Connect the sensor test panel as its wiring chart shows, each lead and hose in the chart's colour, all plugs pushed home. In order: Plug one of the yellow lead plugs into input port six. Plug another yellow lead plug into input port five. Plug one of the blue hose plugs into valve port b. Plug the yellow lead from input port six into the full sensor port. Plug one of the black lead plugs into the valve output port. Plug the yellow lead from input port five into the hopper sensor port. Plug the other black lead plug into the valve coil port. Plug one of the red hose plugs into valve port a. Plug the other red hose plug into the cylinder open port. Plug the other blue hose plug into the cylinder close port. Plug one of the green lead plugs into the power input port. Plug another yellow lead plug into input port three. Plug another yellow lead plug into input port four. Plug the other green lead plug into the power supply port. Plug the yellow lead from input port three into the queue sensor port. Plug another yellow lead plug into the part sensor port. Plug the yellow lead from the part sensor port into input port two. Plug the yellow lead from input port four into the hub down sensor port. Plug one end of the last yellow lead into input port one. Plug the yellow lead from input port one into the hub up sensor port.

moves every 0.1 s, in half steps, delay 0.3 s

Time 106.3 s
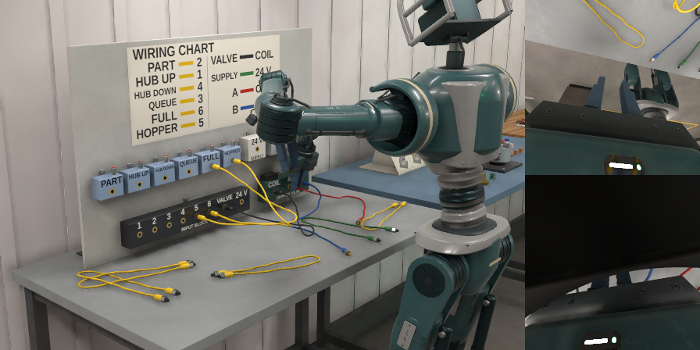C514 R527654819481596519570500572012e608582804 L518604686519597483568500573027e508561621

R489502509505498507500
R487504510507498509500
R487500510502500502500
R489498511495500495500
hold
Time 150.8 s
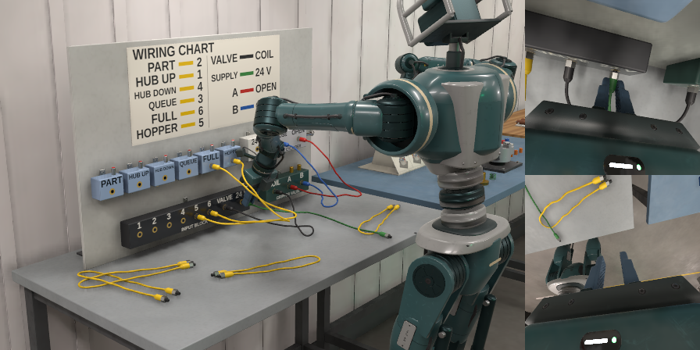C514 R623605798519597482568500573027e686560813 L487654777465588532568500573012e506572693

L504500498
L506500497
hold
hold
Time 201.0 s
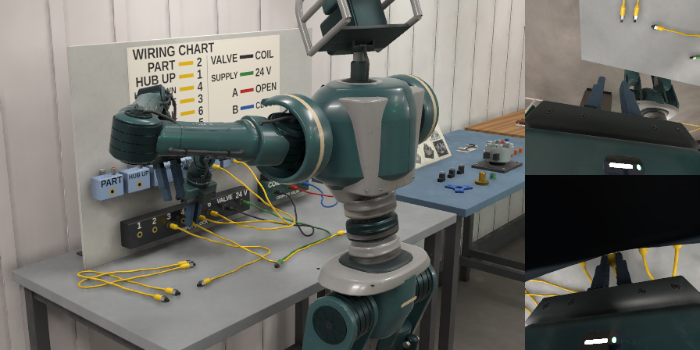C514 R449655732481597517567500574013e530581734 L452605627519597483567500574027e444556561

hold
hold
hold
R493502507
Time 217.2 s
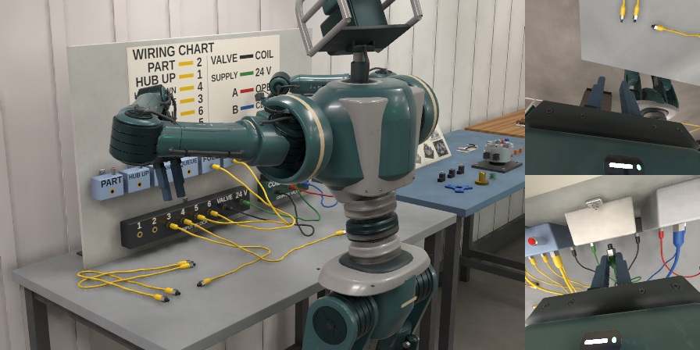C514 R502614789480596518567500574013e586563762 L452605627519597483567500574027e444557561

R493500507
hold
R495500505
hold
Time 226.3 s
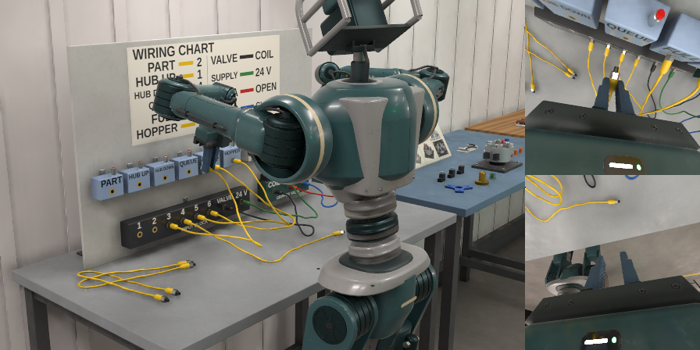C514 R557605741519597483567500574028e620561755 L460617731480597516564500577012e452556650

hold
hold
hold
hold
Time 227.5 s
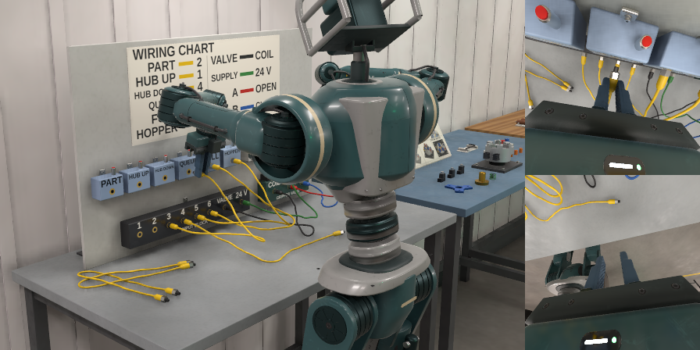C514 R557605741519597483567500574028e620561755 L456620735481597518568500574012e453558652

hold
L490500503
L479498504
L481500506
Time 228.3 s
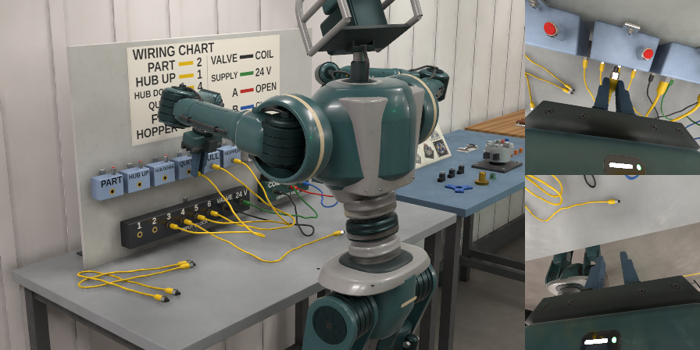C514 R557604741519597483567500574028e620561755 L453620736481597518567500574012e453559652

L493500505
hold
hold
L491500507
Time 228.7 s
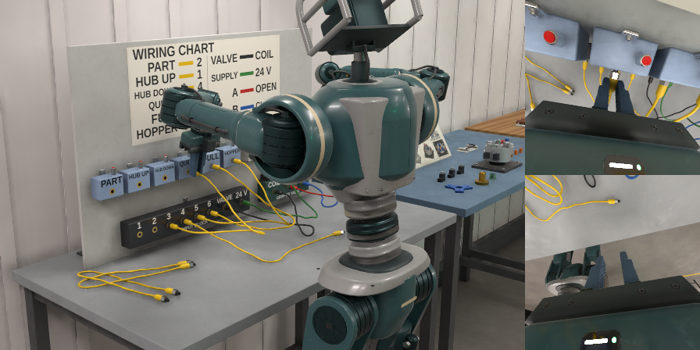C514 R557604741519597483567500574028e620561755 L452620736481597517568500574012e453559653

L489500511
L486500512
L484500514
L484500514
L489500509
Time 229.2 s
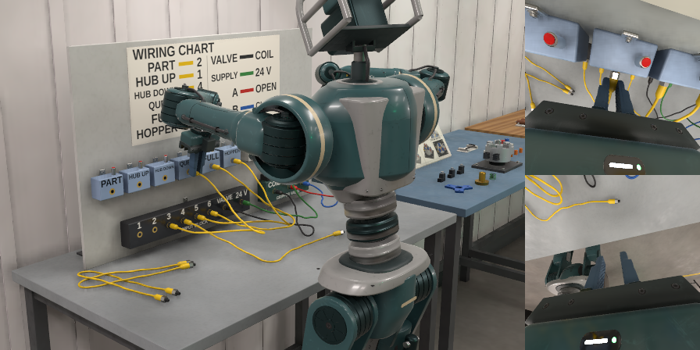C514 R557604741519597483567500574028e620561755 L452620736482597517567500574012e454559653

L496500502
L502500496
L504500497
hold
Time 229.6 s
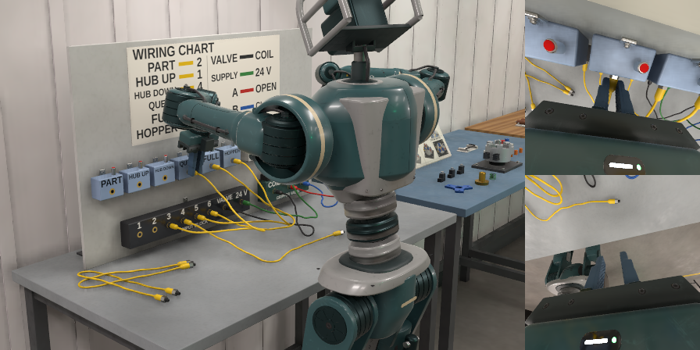C514 R557604741519597483567500574028e620561755 L451620737482597517567500574012e454559654

hold
L504500497498502500511
hold
hold
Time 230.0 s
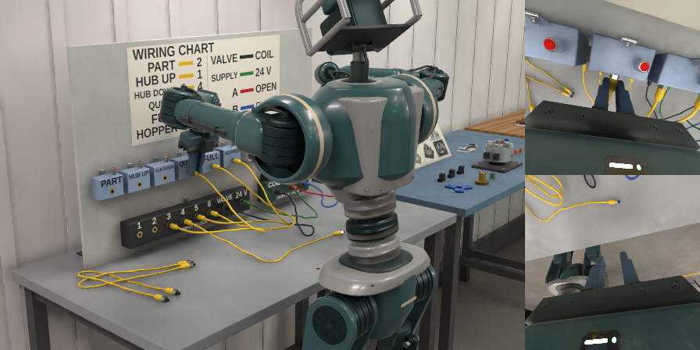C514 R557605741519597483567500574028e620561755 L451620737481596518567500574012e453559653

hold
L507488493500496500503
L521464478500492500500
L531452457500472500500
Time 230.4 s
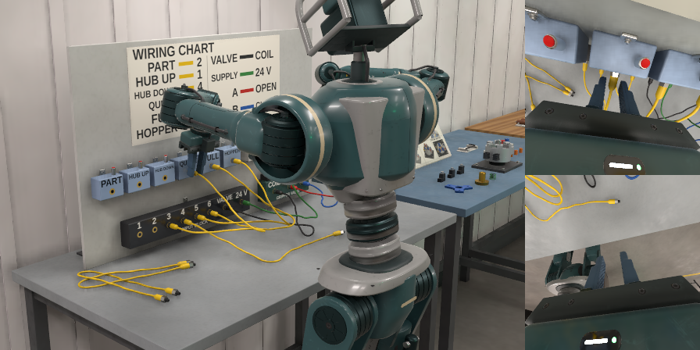C514 R557605741519597483567500574028e620561755 L452620737481597517568500573026e454559653

L534458438500440500500
L528474431500416500500e496460483
L522488432498406500500e501468490
L518500438498406500500
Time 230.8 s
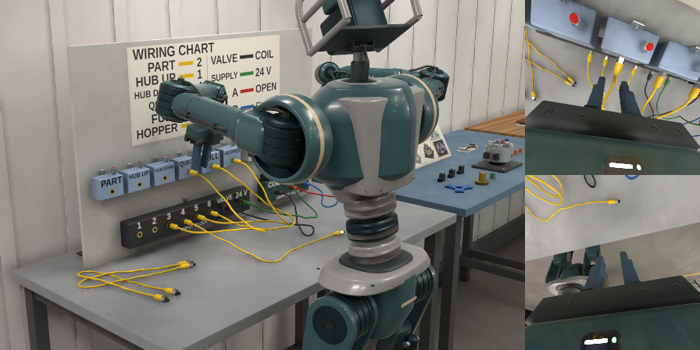C514 R557604741519597483567500574028e620561755 L457612729477596513551500586026e451552649

L515506441498408500500
L515508443498408500500
L515508443500408500500
L517508444500406500500
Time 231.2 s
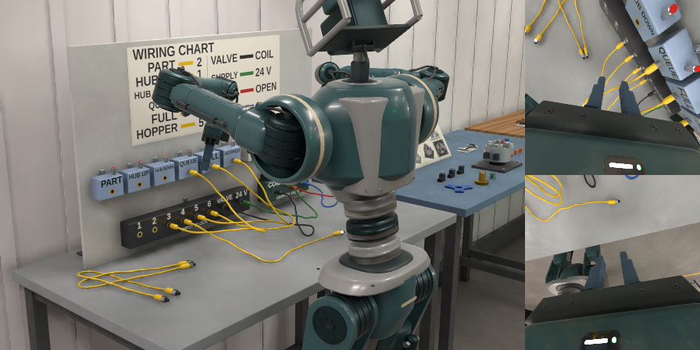C514 R557605741519597483567500574028e620561755 L461611715474596497486500599026e451548647

L517508444498406500500
L517510446498408500500
L516510448500408500500e483496472
L514512451500408500500e482496468
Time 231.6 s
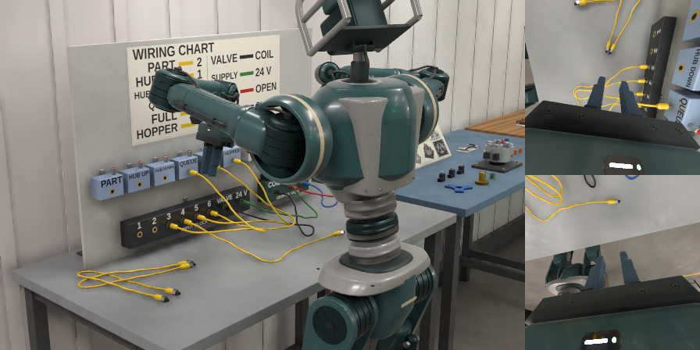C514 R557604741519597483567500574028e620561755 L464613703482597481427500568026e449548644

L511512455500408500500e478500463
L511514459498408498500e477504459
L509516461498406500500
L502520466500408500500
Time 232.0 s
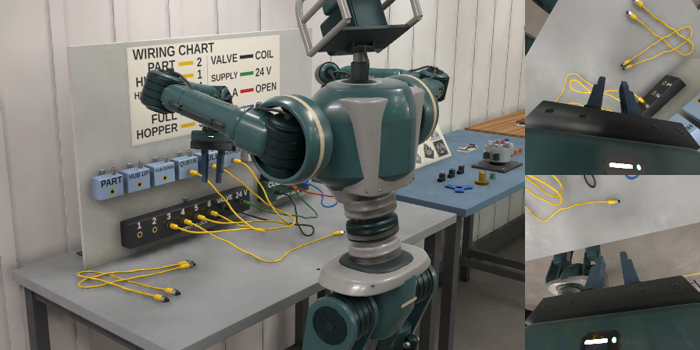C514 R557604741519597483567500574028e620561755 L467615693497597475400500509026e445548637

L498524469500408500500
L493530475500408500500
L486534482498408500500
L472542495498408500500e485512458
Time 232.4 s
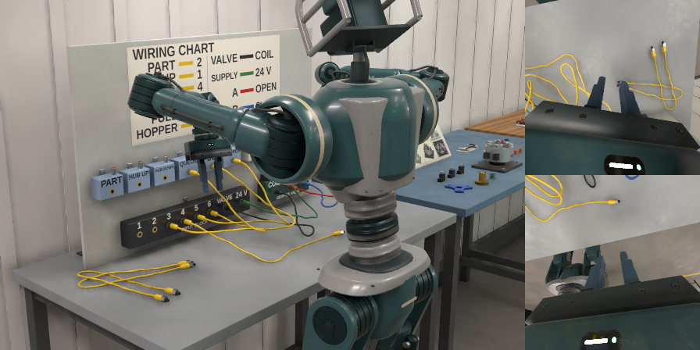C514 R557605741519597483567500574028e620561755 L468619685514597479417500445026e440549627

L459552507500408500500e488516466
L443566519500406500500
L426580531500408500500
L423592539500416500500
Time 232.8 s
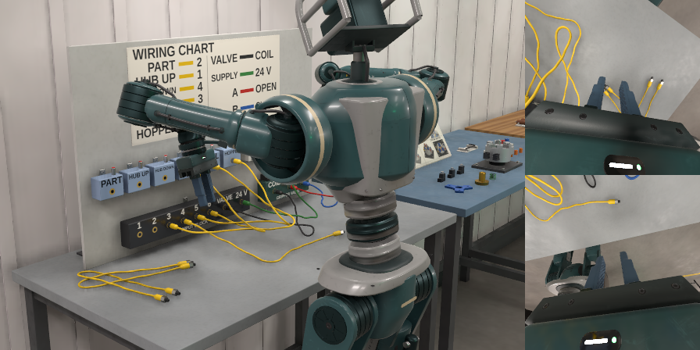C514 R557604741519597483567500574028e620561755 L462628684525597492469500405026e436552618

L429604536500428502500
L453600525500450502500
L478580512500478500500
L496552503500494500500
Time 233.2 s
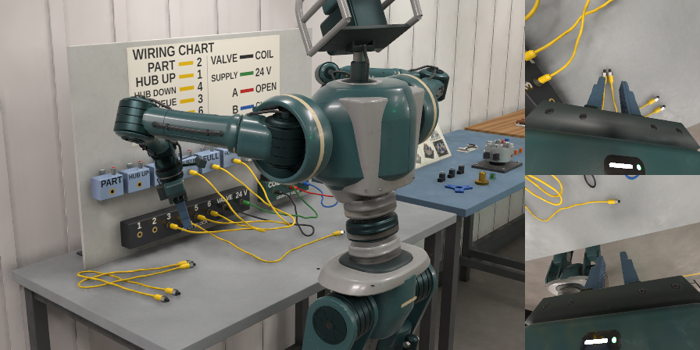C514 R557605741519597483567500574028e620561755 L447647691525596508530500405026e435562619

L500522502
L500506500
hold
hold
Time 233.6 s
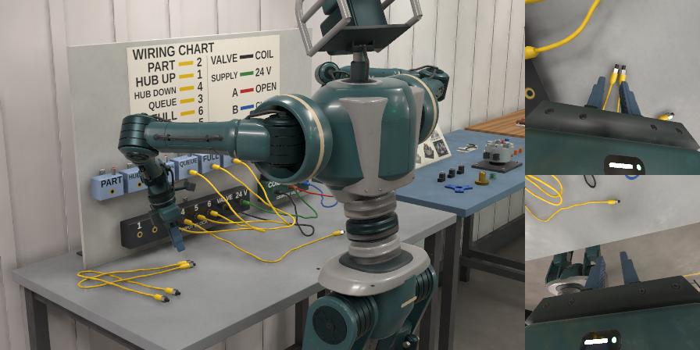C514 R557604741519597483567500574028e620561755 L444659693524596510540499408026e436569622

hold
L485516490500508500483
L472536483500514500500
L478544485
L493540495
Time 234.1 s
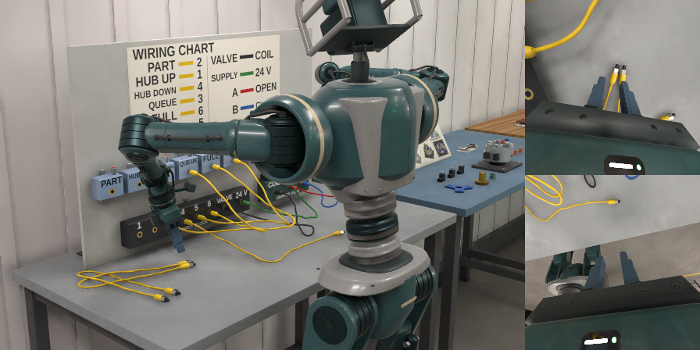C514 R557605741519597483567500574028e620561755 L443660692524597510538500407025e436570622

L500532500
L500522502
L500514502
L500508500
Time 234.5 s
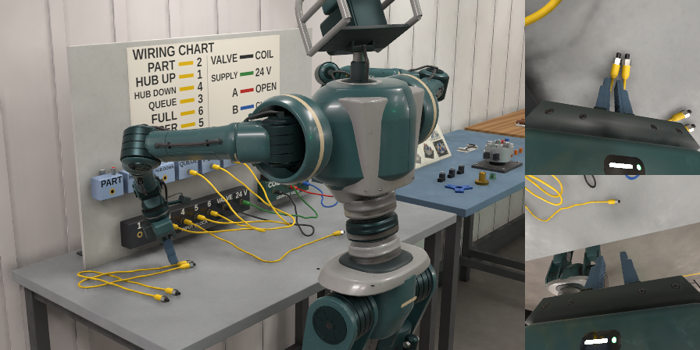C514 R557605741519597483567500574028e620561755 L441669690525596509534500406009e436576622

L500504500
hold
hold
L500500498500500500527
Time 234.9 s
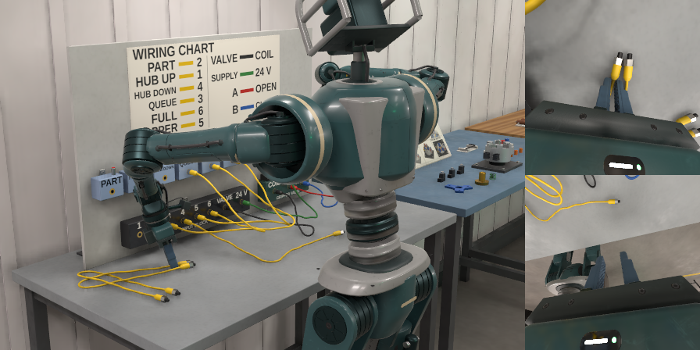C514 R557604741519597483567500574028e620561755 L441670690525597509534500406008e437577623

L502498500500500500517
L510496503
L519498506
L523498507
L523500507
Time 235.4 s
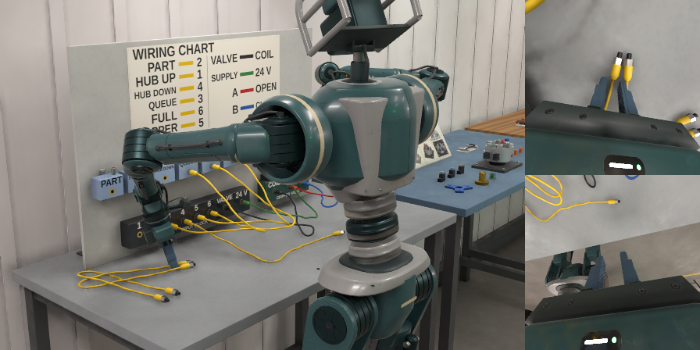C514 R557605741519597483567500574028e620561755 L441670691525597509534500406025e437577623

L515500506
hold
hold
hold
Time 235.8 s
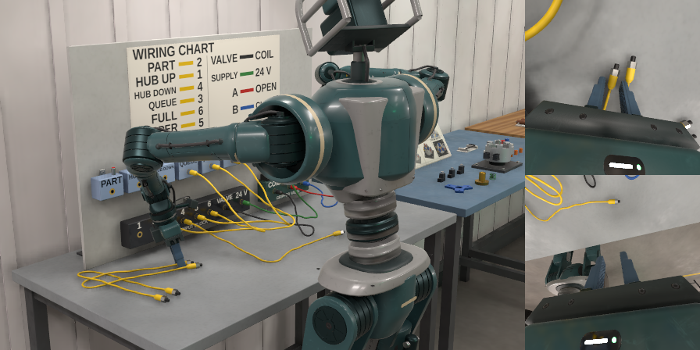C514 R557605741519597483567500574028e620561755 L446670692525597509534500406025e437576624

hold
hold
L500502502500508500500
L502504502500514500474
L502504502500512500500
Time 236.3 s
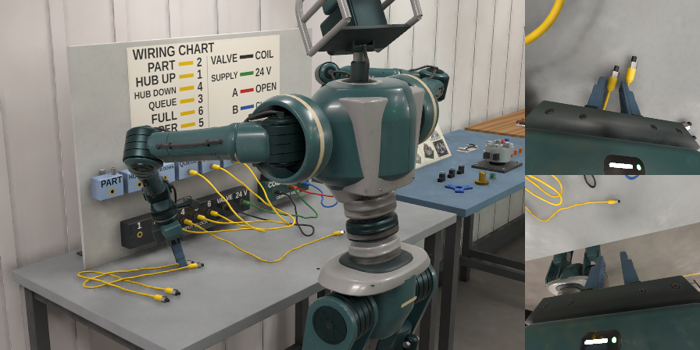C514 R557604741519597483567500574028e620561755 L446670692525597509534500406025e437576624

hold
hold
hold
hold
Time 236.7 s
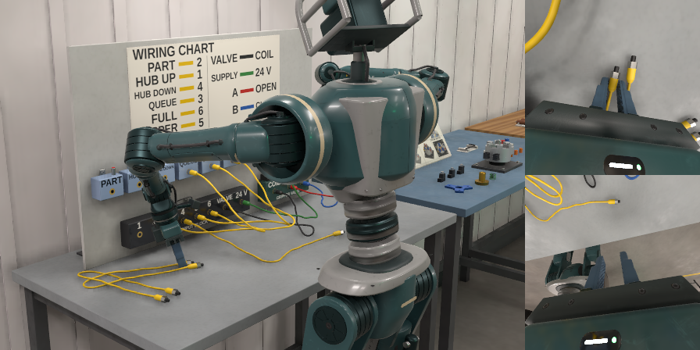C514 R557605741519597483567500574028e620561755 L446670693525597507527500404013e437577625

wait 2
L500472498
L497438494500502500500e490454483
L490402483502510500500
L484386462500518500500
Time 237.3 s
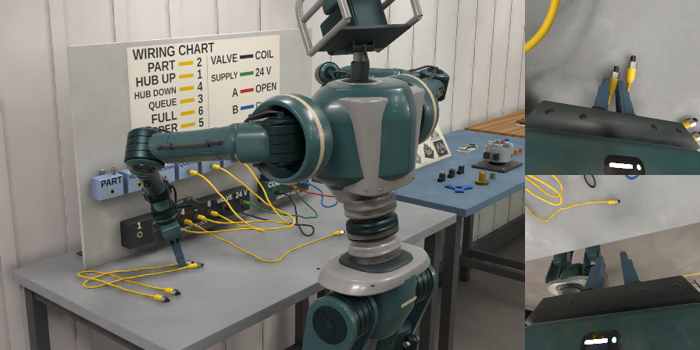C514 R557605741519597483567500574028e620561755 L446667692525597507527500404012e437576625

L478378445500524500500
L474384432498532500500
L474392428498550498500
L476400431498568498500
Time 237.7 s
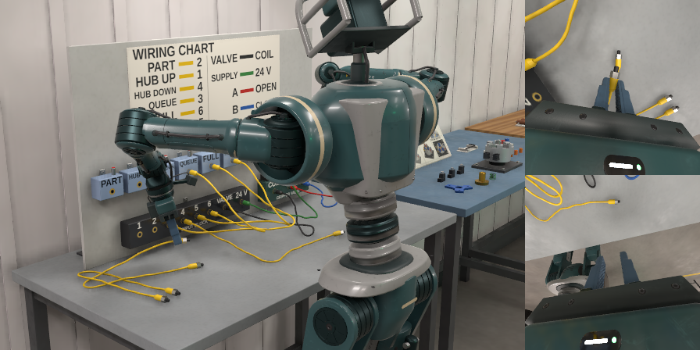C514 R557604741519597483567500574028e620562755 L443646685525597505516501401012e434562614

L479420441500580500500e503464472
L482440451500588500500
L484454462498590500500
L486464466498592500500
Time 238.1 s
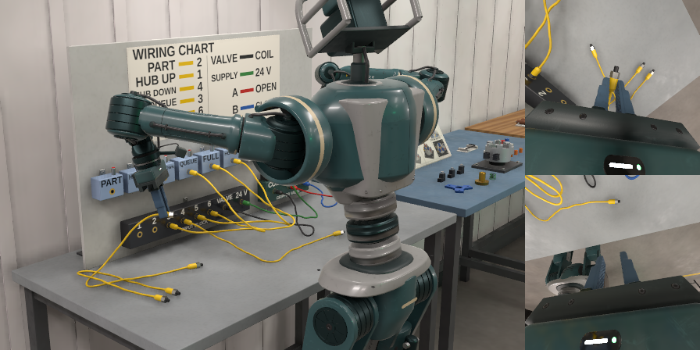C514 R557604741519597483567500574028e620562755 L438626671525597494472501404012e434553603

R500500500 L487470472500590500500
L487474476500590500500
L486476482500590500500
L485480488500588500500e503488494
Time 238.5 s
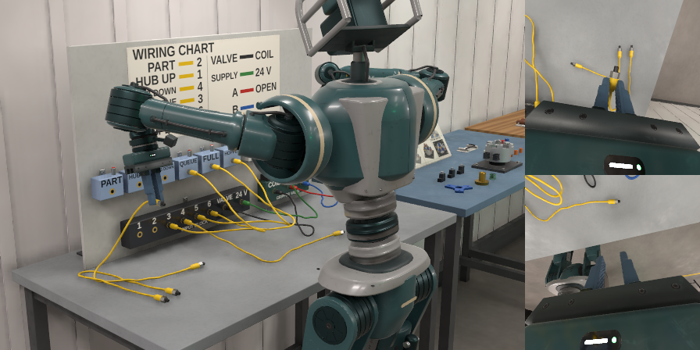C514 R557605741519597483567500574028e620561755 L434617663513597478415500448012e435550602

L483484492500588500500e503488494
L482486498500590500500e503488494
L483490504500590498500e503492494
L483492510500590500500
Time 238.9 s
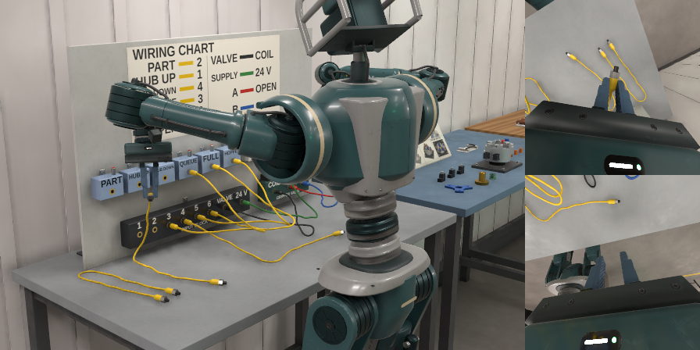C514 R557605741519597483567500574028e620561755 L432613661499597474400500502012e435548601

L482494514500590500500
L481496520500588500500
L483500524500588500500
L483502528500588500500e499502490
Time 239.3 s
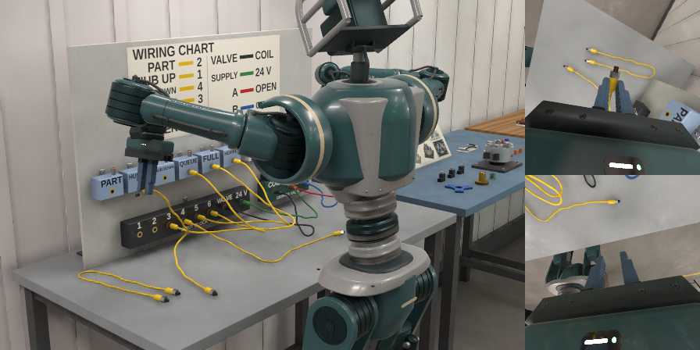C514 R557605741519597483567500574028e620561755 L428611663483597480422500563012e435547599

L482504530500588500500e499502488
L482504532500586500500e499504490
L484506532500582500500
L482506532502580500500
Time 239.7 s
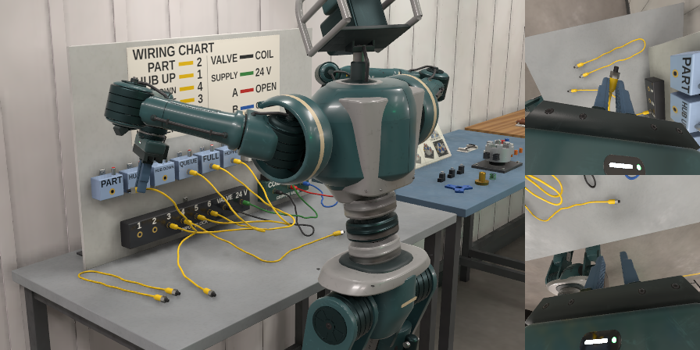C514 R557604741519597483567500574028e620561755 L424612668474596493475500597012e435548598

L480510532502574500500
L478512534500570500500
L473518539500560500500
L469526543500550500500
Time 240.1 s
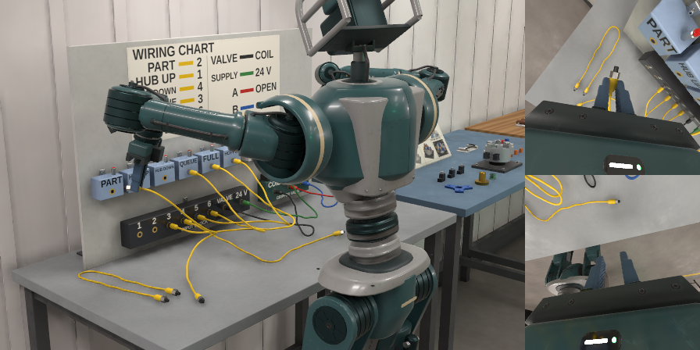C514 R557605741519597483567500574028e620561755 L420613675475596509533500595012e435551596

L465530538500534500500
L466526532502522500500
L480516520
hold
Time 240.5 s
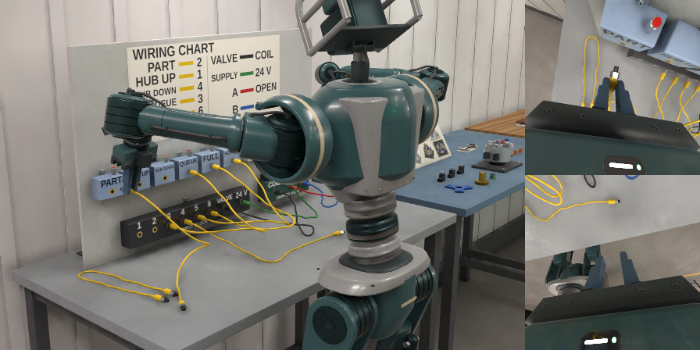C514 R557605741519597483567500574028e620561755 L414618683480597517564500577012e434555600

L500500500
hold
hold
hold
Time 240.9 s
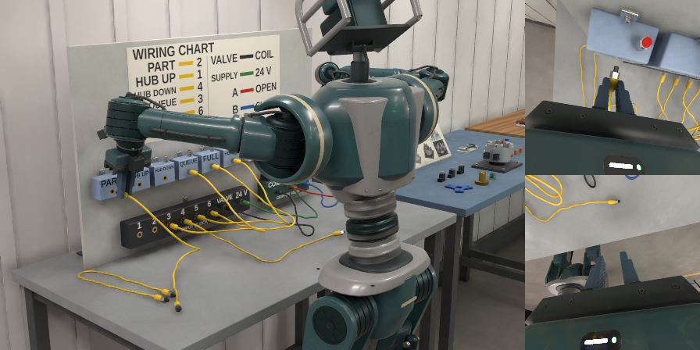C514 R557605741519597483567500574028e620561755 L412620686481596518567499574012e433556602

hold
hold
L500500500498502500500
hold
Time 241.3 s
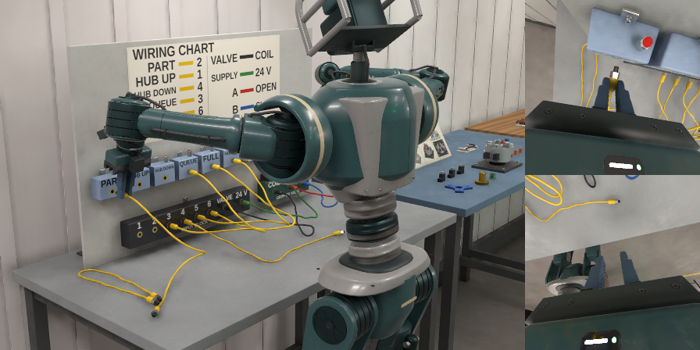C514 R557605741519597483567500574028e620561755 L411620686481596518567499574012e433556602

L500500500500500500500
hold
hold
L492498501
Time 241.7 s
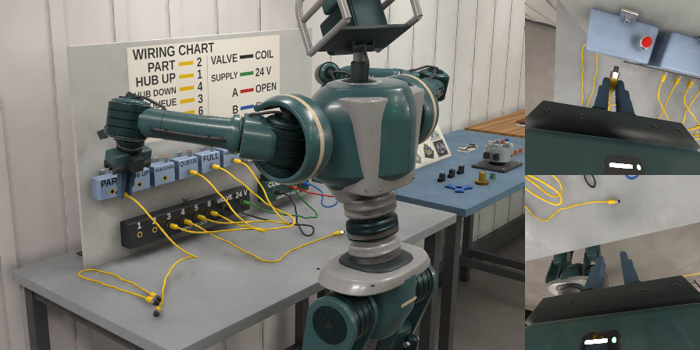C514 R557605741519597483567500574028e620561755 L411620686481596518568500574012e433556603

L483496504500498500500
L483498506
L489500507
L493500507e501496510
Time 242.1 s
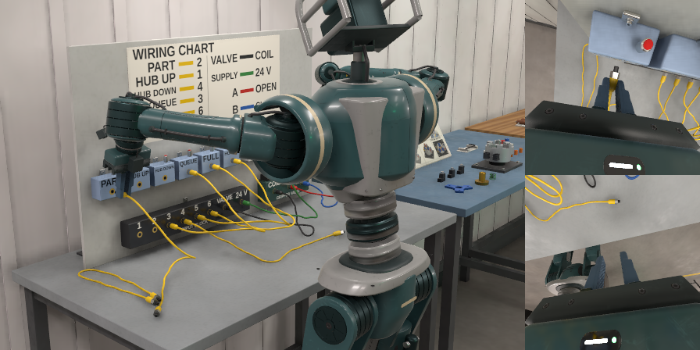C514 R557605741519597483567500574028e620561755 L410620686481596518567500574012e433556603

L493500507e501496510
L493500505e501494506
Le500500502
hold
